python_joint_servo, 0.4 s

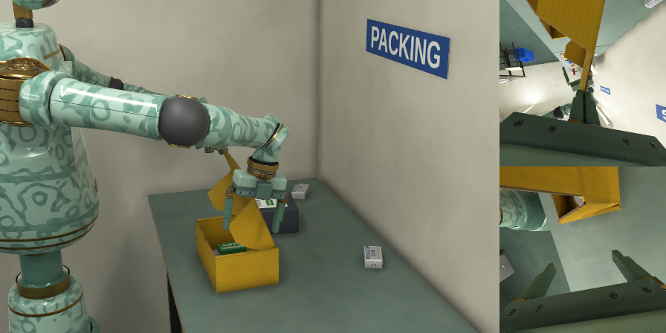R joints 86 31 -105 79 125 -95 -18, 477 -196 199, -20 0 -98, 98 5 -20, 104. L joints 47 49 -61 97 143 -46 92, 468 90 294, 16 -95 -27, 92 5 38, 2. Torso joints 452. Base. Camera 187 -1496 782, 21 93 -32, 97 -22 -2
right.servo_j([1.509, 0.547, -1.824, 1.376, 2.189, -1.664, -0.308])
right.gripper.move(0.104)
left.servo_j([0.824, 0.853, -1.058, 1.701, 2.497, -0.810, 1.611])
left.gripper.move(0.002)
torso.move(0.452)
base.move(0.000, 0.000, 0.000)

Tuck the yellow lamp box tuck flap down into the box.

right.servo_j([1.509, 0.549, -1.825, 1.378, 2.189, -1.661, -0.300])
left.servo_j([0.679, 0.880, -0.991, 1.810, 2.399, -0.693, 1.394])
left.gripper.move(0.000)
